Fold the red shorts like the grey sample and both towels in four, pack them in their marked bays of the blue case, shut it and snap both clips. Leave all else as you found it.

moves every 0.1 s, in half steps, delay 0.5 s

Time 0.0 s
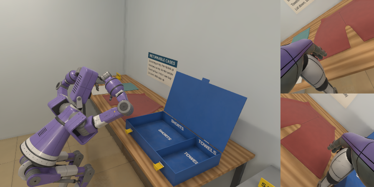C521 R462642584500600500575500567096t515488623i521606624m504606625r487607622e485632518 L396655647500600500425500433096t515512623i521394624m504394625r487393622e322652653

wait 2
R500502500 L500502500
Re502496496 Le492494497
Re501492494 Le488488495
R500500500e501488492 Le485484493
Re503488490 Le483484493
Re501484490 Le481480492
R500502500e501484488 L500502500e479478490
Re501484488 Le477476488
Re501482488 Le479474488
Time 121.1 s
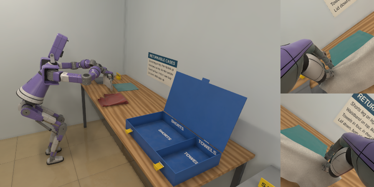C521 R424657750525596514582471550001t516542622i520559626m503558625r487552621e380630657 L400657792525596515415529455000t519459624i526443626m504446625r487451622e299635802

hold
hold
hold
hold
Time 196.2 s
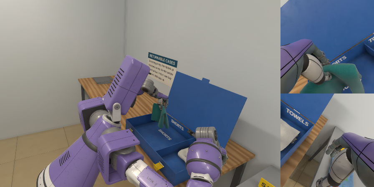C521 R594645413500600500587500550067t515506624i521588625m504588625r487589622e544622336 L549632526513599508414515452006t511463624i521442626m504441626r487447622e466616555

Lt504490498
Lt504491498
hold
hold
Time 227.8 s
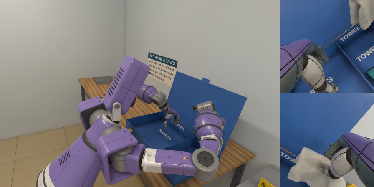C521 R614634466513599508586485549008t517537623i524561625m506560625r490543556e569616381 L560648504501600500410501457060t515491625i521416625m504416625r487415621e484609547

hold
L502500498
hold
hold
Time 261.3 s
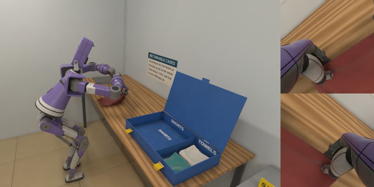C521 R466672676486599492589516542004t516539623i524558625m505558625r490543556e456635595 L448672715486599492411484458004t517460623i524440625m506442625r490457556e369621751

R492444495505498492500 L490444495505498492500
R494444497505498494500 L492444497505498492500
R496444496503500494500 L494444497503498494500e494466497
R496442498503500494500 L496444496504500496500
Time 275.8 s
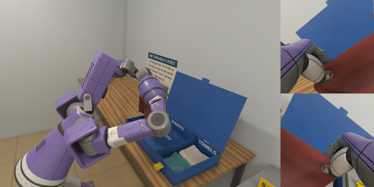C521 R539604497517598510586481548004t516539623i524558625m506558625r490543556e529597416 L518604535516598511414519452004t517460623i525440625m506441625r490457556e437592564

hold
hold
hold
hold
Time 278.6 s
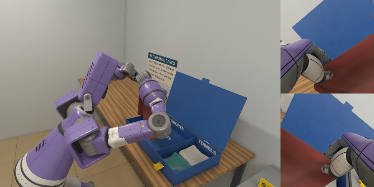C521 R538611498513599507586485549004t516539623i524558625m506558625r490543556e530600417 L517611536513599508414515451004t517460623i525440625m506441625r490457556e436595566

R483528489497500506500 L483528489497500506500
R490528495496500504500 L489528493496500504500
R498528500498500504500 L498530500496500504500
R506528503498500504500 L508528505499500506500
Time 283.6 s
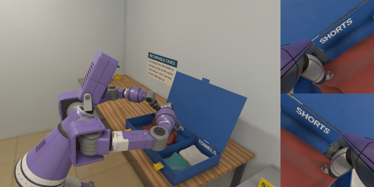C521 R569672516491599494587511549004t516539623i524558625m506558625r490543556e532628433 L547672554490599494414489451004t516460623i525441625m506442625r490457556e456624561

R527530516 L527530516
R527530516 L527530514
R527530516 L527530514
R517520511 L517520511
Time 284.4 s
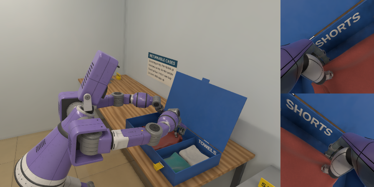C521 R581685523490599494586512549004t516539623i524558625m506558625r490543556e526633448 L560685561489599494414487451004t516460623i525441625m506442625r490457556e467630550

hold
Ri497487496
L502502502
hold
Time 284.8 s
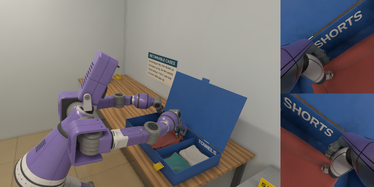C521 R582686524490599494587512549004t516539623i524558625m506558625r490543556e524633452 L561686562490599494414488451004t516460623i525441625m506442625r490457556e470631546

Rm499489495
Rt502522491
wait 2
Rt501520492 Lt501481492i497512496m500511495
Rt501516494i498490496m500492496 Lt501483494i497511497m500510496
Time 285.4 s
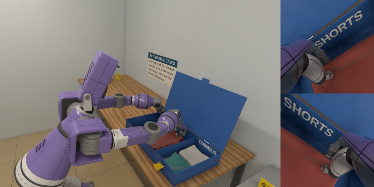C521 R582686524490599494587511549004t516539623i524558626m506558625r490543556e524633452 L561686562490599494414488451004t516460623i525441625m506442625r490457556e470631546

R502500502t501514495i498491497m500493497 Lt501485494i498510497m500509496
Rt500511497i499493498m500494498r500499502 Lt500488496i499508497m499507497r500501502
Rt500503499i500498499m500499499r500498506 L500500502t499497499i500503499m499502499r500502506
R504500500500500502500t499495500i500503499m500503500r500499507 L502498502t499506501i500498500m500497500
Rt499496500i500501499m500502500r500500507 Lt499505501i499499500m500498500r500501506
R502500502t499492500i500506499m500506500r500499505 Lt499509501i499495500m500494500r500501505
Ri500504500m500504500 Lt499505500i499498500m500498500r500501504
R502498502t499491500i500507500m500506500 L502498500t499507500i500494500m500495500
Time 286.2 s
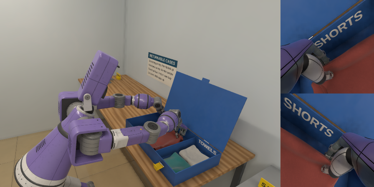C521 R583686524490599494587512549005t516538624i523558626m506558625r490543556e524633453 L561686562490599494414488451004t516461623i524441626m507442625r490457556e470631546

Rt500496500i500503500m500502500 Lt500501500i500499500m500499500
R500498502t500496500i500504500m500504500 Lt500505500i501495500m500495500
R502498502m500503500 Lt500503500
Li500497500
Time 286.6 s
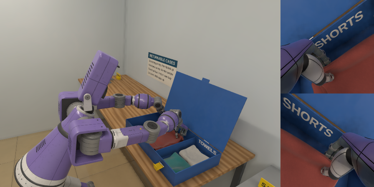C521 R583686524489599494586512549013t515533624i524561625m506561625r490541564e523633454 L561686562490599494414488451013t515467625i523439626m506438625r490459564e471631546

hold
R500500500
hold
Rt500499500i500501500m500501500 L500498502500502500500t500501500i500499500m500499500
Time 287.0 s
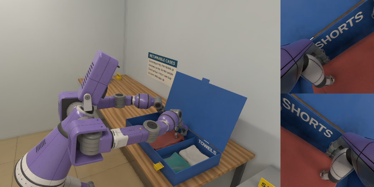C521 R583686524489599494586512549025t515526624i524567625m506566625r490540566e523633454 L562686562490599494414488451023t515472625i523435626m506434626r490460566e471631545

R502490500502498498500 L504488502502502500500
R504478502504498496500i500501500m500501500 L508476503502500498500
R504470502504500496500 L506470501502500496500t500501500i500499500m500499500
R502470504502500496500t500499500i500501500m500501500 L504468502504500496500
R502470502502500496500 L502470502504500496500e495480510
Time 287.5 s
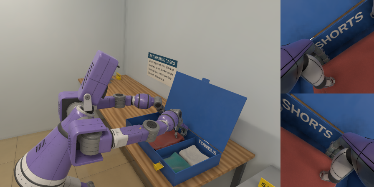C521 R584686524489599494586512549029t515525624i524569625m506569625r490540566e523632455 L562686562490599494414488451028t515475625i523431626m506431626r490460566e471631545

R502470502504500496500t501498500m500501500 L502470502502500496500t501501500i500499500m500499500
R502468500504500496500 L500468502502500496500
R500468500502500496500i500501500e507480487 L500468500502500496500t500502500
R500468498502500496500 L500468500502500496500t500501500
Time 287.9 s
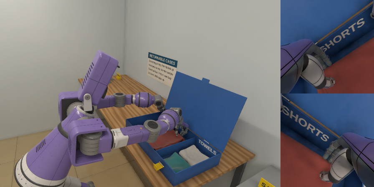C521 R584681525492600496586509549031t514524624i524570625m506570625r490540566e524631453 L563681563492600495413490451030t514476625i524430626m506430626r490460566e471629545

R498470500m500501500 L498470498502500496500t500501500i500499500m500499500
R498470498502500498500 L498470498
R496470498502500498500i500501500 L496470498502500498500t500501500
R496468496502500498500 L496468498502500498500
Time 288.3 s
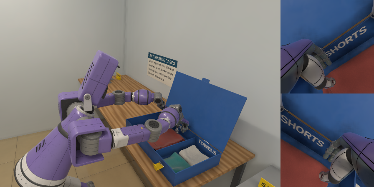C521 R585674525495600498587505550033t515522624i524571625m506571625r490540566e525629451 L563674563495600497413494451032t515477625i524429626m506429626r490460566e470626547

R494468499502500498500t500499500m500501500 L494468497502500498500t500501500i500499500
R494470497 L494470497502500498500
R494472495502500498500 L492472497502500498500
R494480497 L494480497
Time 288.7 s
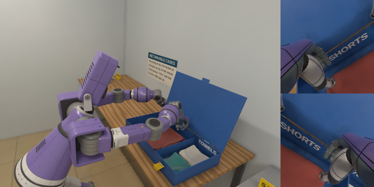C521 R585668525498600499587503550034t515522624i524571625m506572625r490540566e527625448 L563668563497600499413497451034t515478624i524428626m507428626r490460566e468623549

L498492498
hold
hold
R496468498501500494500t500498500i500502500m500501500 L487470493t500501500m500499500
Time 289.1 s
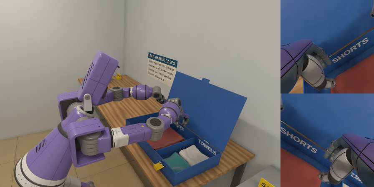C521 R583662524499600500587501550036t515522624i524572625m506573625r490540566e528623446 L562661562499600500413499451035t515478624i524428626m507428626r490460566e466620551

R492436495505500490500t500496500i500504500m500503500 L473440486500500498500t500502500i500499500m500498500e472464522
R489418493507500485500 L462426483
R490422495507502485500m500503500e504464476 L460438483i500499500
R494424499509500485500t500498500i500502500m500502500e502462478 L460450481
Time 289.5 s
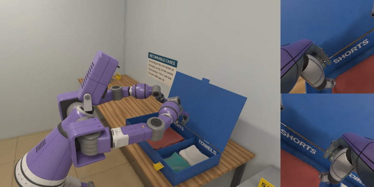C521 R583660524500600501587500550036t515522624i524572625m506573625r490540566e528622444 L561660562499600500413500451036t515479624i524427626m507428626r490460566e465619552

R498424500509500483500t500497500i500502500m500503500 L456458482t500501500i500499500m500499500
R500422500510500481500 L452460478498500500500
R500426500510500481500t500497501i500502501m500502500 L448470478
R502422502512500481500m500502500 L446470476
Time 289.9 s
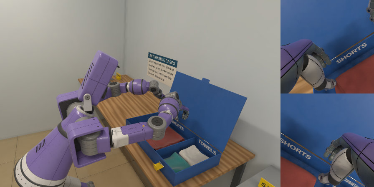C521 R581647523508600504586491549042t515518624i524576625m506575625r490540566e530618440 L556648559501600501413501451038t515480624i524427626m507426626r490460566e461613556

R502424502512500481500t500498500i500503500m500502500 L446472474
R502424502510500479500m500502500 L446476474
R502424504510500479500t500498500m500502500e493472493 L444480475t500501500i500499500
R504424504510500481500t500498500i500502500e492470497 L444484473e467490515
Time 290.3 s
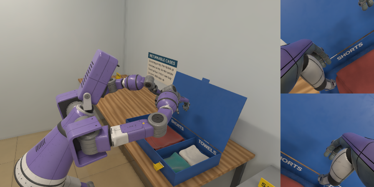C521 R582631523521597511585476548048t515516624i524578625m506578625r490540566e530611437 L546639555501600500413501451040t515481624i524426626m507425626r490460566e454608561

R506426503511500483500t500497500i500502500m500502500e492474499 L444488473e467488513
R506422505510500481500m500502500 L444486473e465486513
R509428507510500481500t500498500i500502500m500502500 L444492475m500499500
R511426507510500481500t500498500m500502500 L442494473
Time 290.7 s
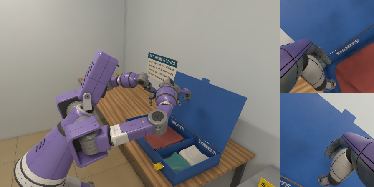C521 R583614524535592519580460545052t515513624i524581625m506581625r490540566e530606434 L535634550501600500413501451040t515481624i524426626m507425626r490460566e446606565

R513426507511500483500t500498500i500502500m500502500 L442494473t500501500i500499500
R515428507511500483500t500498500i500502500m500502500 L442494473
R513434509509500483500 L446496472
R508458505505500488500 L466500483
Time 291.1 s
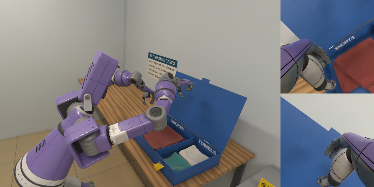C521 R584598525547585526574447542057t515511624i524583625m507583625r490540566e528600434 L522631544501600500413501451041t515482624i524425626m507425626r490460566e439604569

R504484504
hold
R502500500 L502500500
hold
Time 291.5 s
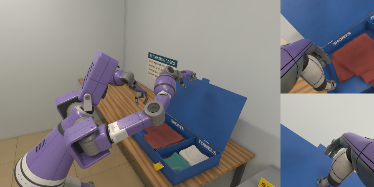C521 R587582527557576532566435538061t515509624i524585625m507585625r490540566e525596437 L510630538501600500413501451043t514482624i524424626m507424626r490460566e432604571

hold
hold
L500498500
hold
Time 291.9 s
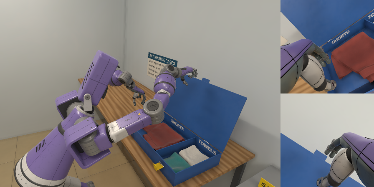C521 R588578528559573533564432537062t515508624i524585625m507585625r490540566e524594439 L507630537501600500413500451043t514482624i524424626m507424626r490460566e430604572

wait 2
B504500500
B517500500
B533500500
R510508505500500502500 B544500500
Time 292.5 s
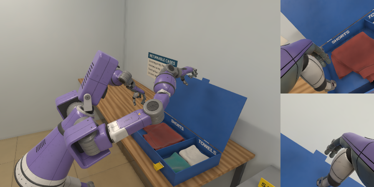C521 R588578528559573533564432537062t515508624i524585625m507585625r490540566e524594438 L507630537500600500413500451043t514482624i524424626m507424626r490460566e430604572

B548500500
B541500500
B525500500
hold
L492496495
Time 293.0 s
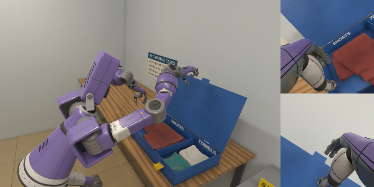C521 R593577530560573533563432536062t515508624i524585625m507585625r490540566e530594442 L511629539501600500413501451043t514482624i524424626m507424626r490460566e435604575

hold
hold
hold
R502502502
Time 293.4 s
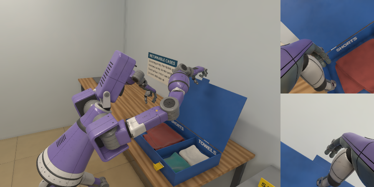C521 R610579540559574533564433537062t515508624i524585625m507585625r490540566e545595450 L528630549500600499413500451043t514482624i524424626m507424626r490460566e450604583

hold
hold
hold
Rt500501500i500499500m500499500
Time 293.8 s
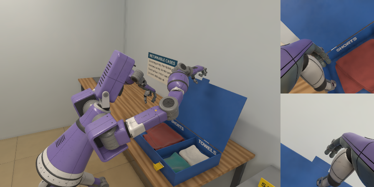C521 R608578539559573533564432536062t515508624i524585625m507585625r490540566e544594450 L527630548500600500413500451043t514482624i524424626m507424626r490460566e450604583

R504500502
R508500503
R510502505
R510502505
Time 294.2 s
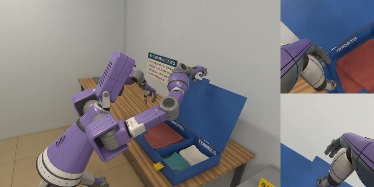C521 R608578539559573533564432536062t515508624i524585625m507585625r490540566e544594450 L527630548500600500413500451043t514482624i524424626m507424626r490460566e450604583

R510502505t500501500i500499500m500499500
R508502505
R510502505
R510502505
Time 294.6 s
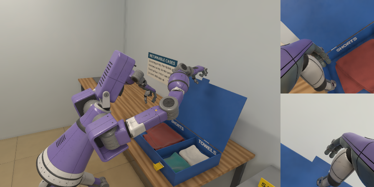C521 R609578539559574533564432536061t515509624i524585625m507585625r490540566e544594451 L527630548500600500413500451043t514482624i524424626m507424626r490460566e450604583

R510504503
R510504505t500501500i500499500m500499500
R510506505
R508506505
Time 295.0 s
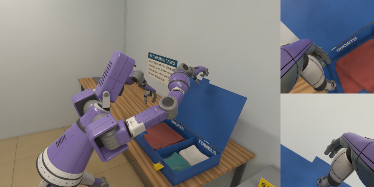C521 R611578541559574533564432536060t515509624i524584625m507584625r490540566e544595453 L527630548500600500413500451043t514482624i524424626m507424626r490460566e450604583

R508506503t500502500i500498500m500498500
R508506503t500504500
R506508503t500501500i500499500
R504510506t500501500i500499500
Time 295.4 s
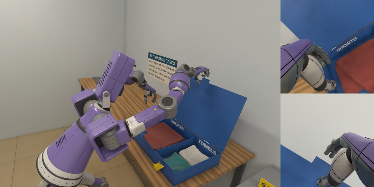C521 R614579541559574533564432536059t515510624i524584625m507584625r490540566e543595455 L527630548500600500413500451043t514482624i524424626m507424626r490460566e450604583

R504510504
R506510503t500501500m500499500
R504510502t500507500i500497500m500496500r500500499
R502512502t500502500i500499500m500499500r500500501
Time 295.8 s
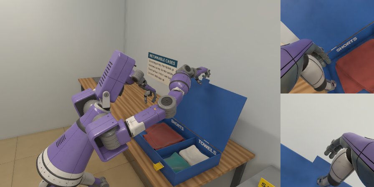C521 R616580542559574533564432536055t515512624i524582625m507582625r490540566e542596456 L527630548500600500413500451043t514482624i524424626m507424626r490460566e450604583

R502512500t500508499i500496499m500496499r500500499
R502512500t500501500i500497500m500497500r500500501
R502510502t500503500m500497500
R500510502t500498500m500499500
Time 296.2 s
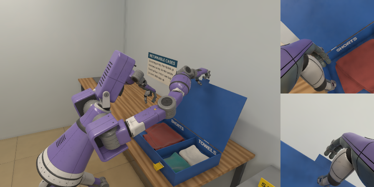C521 R617582543559574533564432536054t515513624i524581625m506581625r490540566e543597457 L527630548500600500413500451043t514482624i524424626m507424626r490460566e450604583

R500512500t500499500i500499500
R500510498
hold
hold
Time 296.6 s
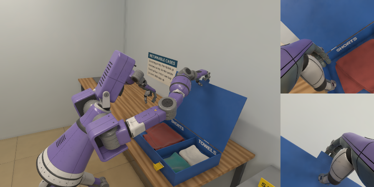C521 R617585543559573533564432536043t515519624i524578625m506577625r490540565e543598457 L527630548500600500413500451043t514482624i524424626m507424626r490460566e450604583

hold
hold
Ri500498500 B499500500
Ri499497500 B497500500
